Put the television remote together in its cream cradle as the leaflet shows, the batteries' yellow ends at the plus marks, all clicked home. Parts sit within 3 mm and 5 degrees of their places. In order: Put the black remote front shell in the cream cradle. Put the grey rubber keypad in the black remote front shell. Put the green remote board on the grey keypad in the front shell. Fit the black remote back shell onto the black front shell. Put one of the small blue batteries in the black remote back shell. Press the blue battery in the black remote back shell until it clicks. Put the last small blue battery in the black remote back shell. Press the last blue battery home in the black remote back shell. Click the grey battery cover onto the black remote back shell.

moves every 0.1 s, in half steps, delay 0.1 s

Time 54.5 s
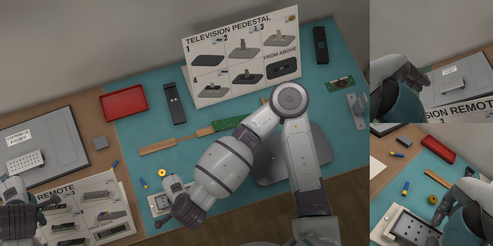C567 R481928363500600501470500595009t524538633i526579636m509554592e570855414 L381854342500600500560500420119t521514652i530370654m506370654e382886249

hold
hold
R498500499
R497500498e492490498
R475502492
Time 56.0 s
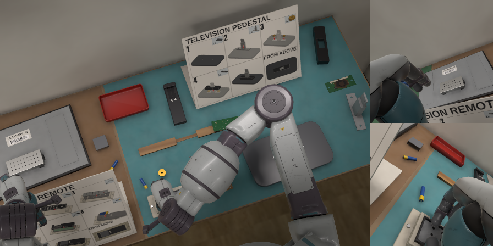C567 R470931359500600500470500595009t524538633i526579635m509554592e559857413 L381854342500600500561500420119t521514652i530370654m506370654e382886249

R498502503
R497502505
R497502505
hold
hold
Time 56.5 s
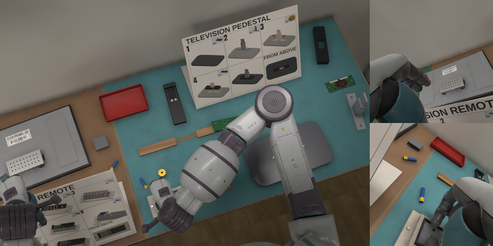C567 R470931359500600500470500595008t524538633i526578635m509554592e559857413 L381854342500600500561500420119t521514652i530370654m506370654e382886249

R501492498i499501500
R508482498
R531482507
R553488516e559486508
R566494522
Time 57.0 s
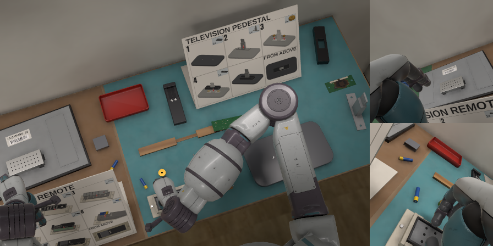C567 R474929360500600500470500595009t524538633i526579635m509554592e562856413 L380854342500600500561500420119t521514652i530370654m506370654e382886249

R565496521
R539500512
R512500503
hold
hold
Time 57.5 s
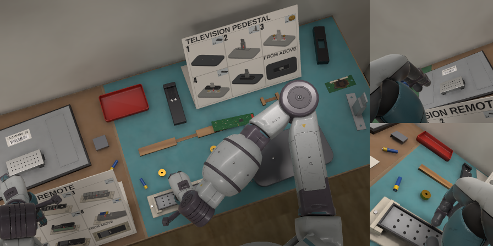C567 R485928364500600500470500595009t524538633i526579635m509554592e577855415 L381854342500600500561500420119t521514652i530370654m506370654e382886249

R505476510
R516454524500502500500t500498500i500502500
R535456547500504500500t500495500i499505500e572474497
R552472569500508500500t500491502i499508500e601488496
R559486580500508500500t500489502i499510500e613506491
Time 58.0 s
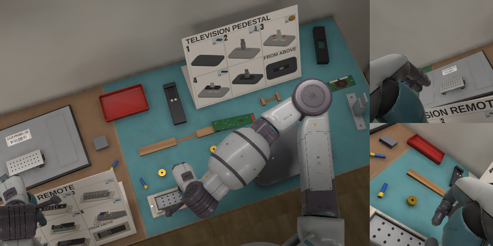C567 R490920371500600500472500596014t524534633i526583635m509554592e585851415 L381854342500600500561500420119t521514652i530370654m506370654e382886249

R559492583500508500500t500492500e612510486
R561500581500508500500e607514481
R559498580500508500500e605514477
R559500580500510500500
R559500580502510501500
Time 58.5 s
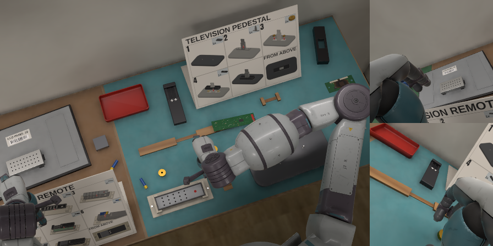C567 R506919394500600499480501598027t524525634i525591635m509554592e616854411 L381854342500600500561500420119t521514652i530370654m506370654e382886249

R561502581503508499500
R561500581501508498500e580514469
R559500580500508500500e571514468
R559500580502510501500e566516468
R559506580502510501500e559518468
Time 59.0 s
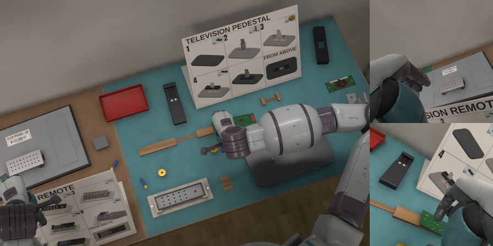C567 R522919416501600499488501599027t524525634i525591635m509554592e639860403 L381854342500600500561500420119t521514652i530370654m506370654e382886249

R555510578502508501500e551516470
R548518564503506499500e538516476
R536524548503506499500e527514483
R521530527
R507532511
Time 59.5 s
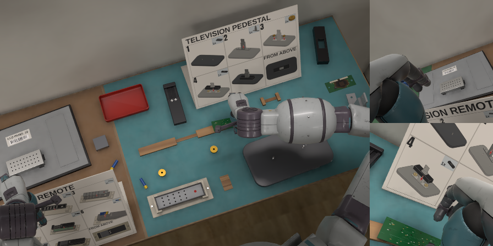C567 R535923433500600500495500600027t524525634i525591635m509554592e652864396 L381854342500600500561500420119t521514652i530370654m506370654e382886249

R501520503500500500500
R500506500
hold
hold
R499512497
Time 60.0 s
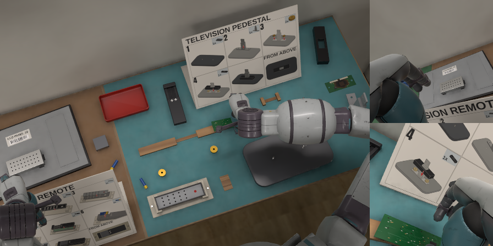C567 R535927434500600500495500600027t524525634i525591635m509554592e652865395 L381854342500600500561500420119t521514652i530370654m506370654e382886249

R498524496
R497532498
R498534499502500501500
R500528500
R503520499t500501500i500499500
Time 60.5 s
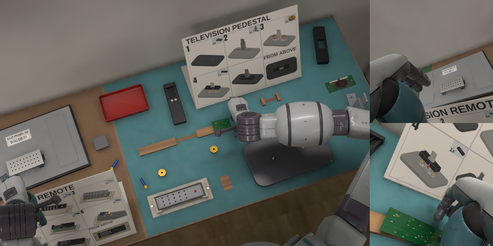C567 R535934433500600500494500600027t524525634i525591635m509554592e652867396 L381854342500600500561500420119t521514652i530370654m506370654e382886249

R500514500
R500510500
R500506500
hold
hold
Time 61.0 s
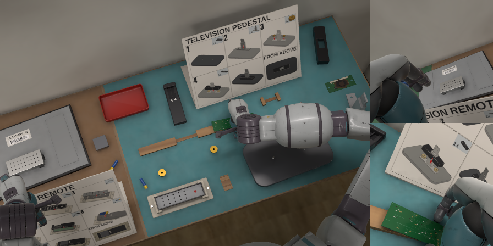C567 R535937433500600501494499600026t524526634i525590635m509554592e652868396 L381854342500600500561500420119t521514652i530370654m506370654e382886249

Rt500502500i500498500
Rt500505500i500495500
hold
Rt500504500i500496500
Rt500501499i500497499
Rt501508496i502490496m500500497
R500500500t501509497m500499496
R500498500t501507498i501492498m500500496
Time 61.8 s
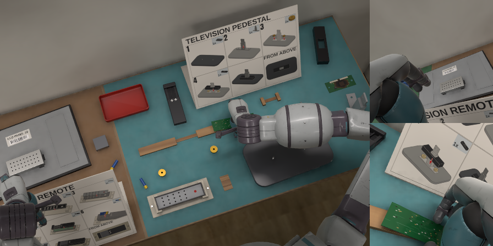C567 R535937433500600501494499600019t524530633i525585635m509554592e652868396 L381854342500600500561500420119t521514652i530370654m506370654e382886249

R500496500t501503500i500496499m500500496
R500486500t501501500i500498500
R500476500m500501499
R498466499e503484499
R500464500m500501499
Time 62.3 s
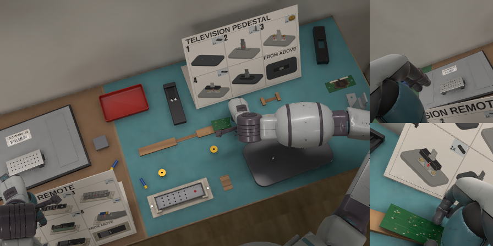C567 R535934433500600500495500600017t524532633i526583635m509554586e652868395 L381854342500600500561500420119t521514652i530370654m506370654e382886249

R500476500m500500498
Ri500499500m500500497
Rt500499500
Ri500501500m500500501
R498496499
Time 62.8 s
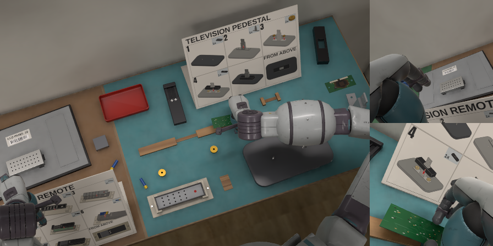C567 R535929433500600501494499600017t524532633i526583635m509555583e652866395 L381854342500600500561500420119t521514652i530370654m506370654e382886249

R494474491t501499500m500500503
R485454479i500499500m500500503
R467456454498498499500t500502499i500498499m500500501
R450470432498496499500t500503499i501497499m500500498e452478529
R441484420501496498500m500500497e439476535
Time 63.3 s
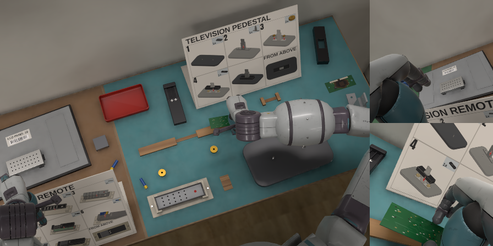C567 R531921428500600500494500600019t525530633i526584635m509555587e649864397 L381854342500600500561500420119t521514652i530370654m506370654e382886249

R439492419501496498500i501496499m500500497e429478536
R439498419i500496499m500500497e423480538
R439500419498496499500i500497499e415476535
R441500417t500501500m500500499e409474534
R441500417498496499500i500498500m500500501
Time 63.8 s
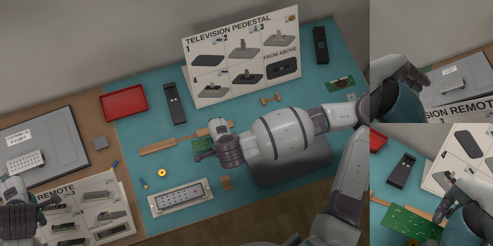C567 R515919406500600501491499600018t525532633i526584635m509555582e630857407 L381854342500600500561500420119t521514652i530370654m506370654e382886249

R439500419t499500500m500500503
R439502419499498497500i500499500m500500504e385482524
R441502417499496497500m500500504e383480520
R439502416498496499500m500500503e379476511
R439508419498496499500m500500503e380456502
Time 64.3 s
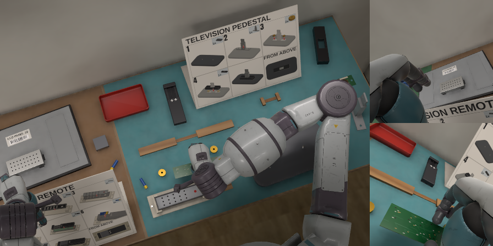C567 R499919383502600501488499599018t524531633i525584635m509555586e600852414 L381854342500600499561500420119t521514652i530370654m506370654e382886249

R445514425e382458494
R456524438498498499500m500500502e400478491
R466532456500496500500e425474489
R484534476t500499500e454482491
R495528492m500500501e482500499
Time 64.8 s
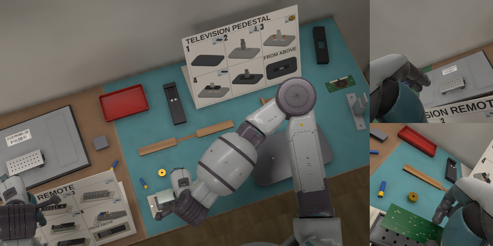C567 R486925365502600501485499599018t524531633i525584635m509554590e571843412 L381854342500600500561500420119t521514652i530370654m506370654e382886249

R500520500
R502512501
hold
hold
hold
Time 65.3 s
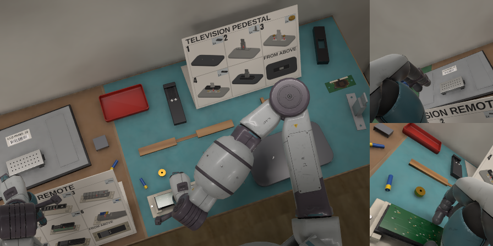C567 R485929364502600501484499599018t524530633i526583635m509554591e569844412 L381854342500600500561500420119t521514652i530370654m506370654e382886249

R500500500
hold
R501506503499500497500
R500510504
R500510504499500497500
R499506502
R500504500
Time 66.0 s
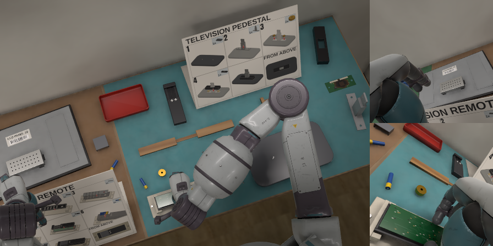C567 R485931364504600501484500599018t524530633i526583635m509554591e568845412 L381854342500600500561500420119t521514652i530370654m506370654e382886249

hold
hold
R500502500
Rt500499500i500501500
Rt500498500i500502500
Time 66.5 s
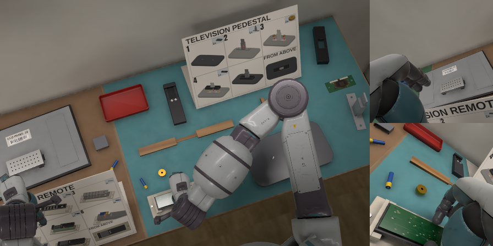C567 R485931364504600501484500599018t524530634i526583635m509554591e568845412 L381854342500600500561500420119t521514652i530370654m506370654e382886249

Rt500498500
Rt500496500i499504501
Rt500497500i499505501
hold
Rt500501500i499503500
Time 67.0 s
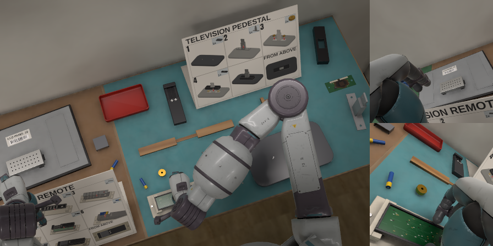C567 R485931364504600501484500599024t524526633i525586635m509554591e568846412 L381854342500600500561500420119t521514652i530370654m506370654e382886249

Rt500502500i500501500m500500501
hold
Rm500500501
Rm500500501
hold
R500496500m500500501
R500472504500502500500
R500448516498508499500t501498500i500501500e521472496
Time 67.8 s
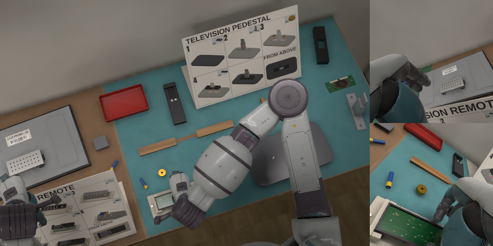C567 R485931364504600501484500599024t524528633i525589635m509554592e568845412 L381854342500600500561500420119t521514652i530370654m506370654e382886249

R495444546497518501500t500495502i499505502e535468496
R491458576496526502500t499492508i498507507e542486500
R488474596495530501500t496490513i497508512e540502503
R489488603496532500500t498491515i498510516e528506503
R490498601497532501500t501489511i499509511e521510504
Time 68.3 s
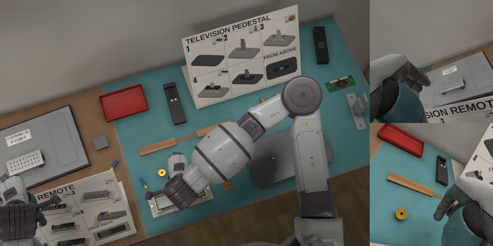C567 R483919379503600497503503600036t523519642i523597643m509554593e577841412 L381854342500600500561500420119t521514652i530370654m506370654e382886249

R488500600498532503500t502489506i500510505e517510503
R488500600498532503500t501490502i500510501e508510502
R490500601499532502500t500489501i500511501e501512503
R490502601499532502500t500489500i500511500e498514503
R490502601498530503500t498488500i500509500e492512502
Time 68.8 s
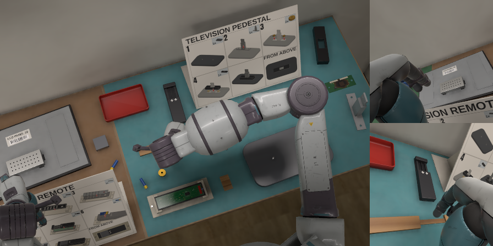C567 R480919407500600492533507594062t523503653i521615655m509554593e581844413 L381854342500600500561500420119t521514652i530370654m506370654e382886249

R488502600500530504500t498489499i500510499e487510502
R489502599501532503500t499492498i500507498e483508501
R489504599501532503500t500496499e476512502
R488502596500530504500i500503499e474510501
R491506584500526504500
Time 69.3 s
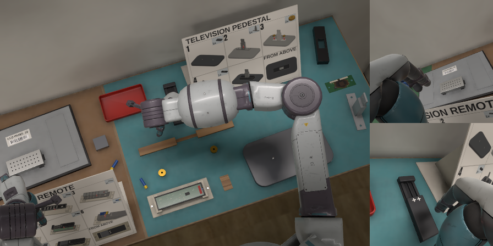C567 R477919434495599490559511580083t521487652i521625654m509554593e577847414 L381854342500600500561500420119t521514652i530370654m506370654e382886249

R493508569501520503500
R494512548502512501500
R496514530
R496510514
hold
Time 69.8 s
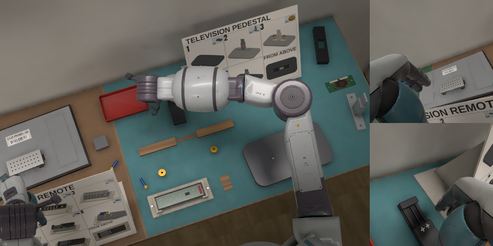C567 R475922451491599490571513570085t521486652i521629653m509554593e572851414 L381854342500600500561500420119t521514652i530370654m506370654e382886249

hold
R501500498
hold
R500500500
R498504499
